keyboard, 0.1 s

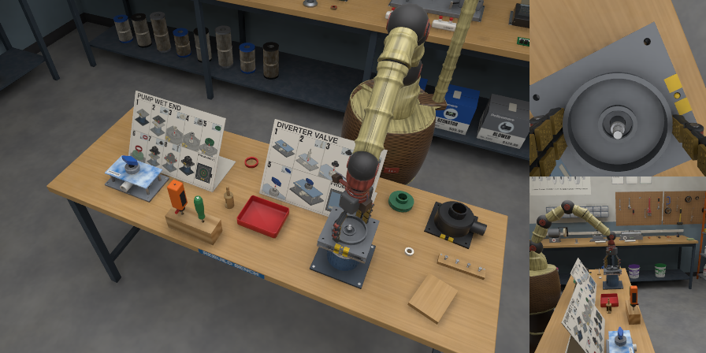R 247 1087 804, -1 100 0, -75 -1 -66, 111. Base. Camera 1259, -1 72 69, 100 2 0

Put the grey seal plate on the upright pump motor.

> f2 w1 x12
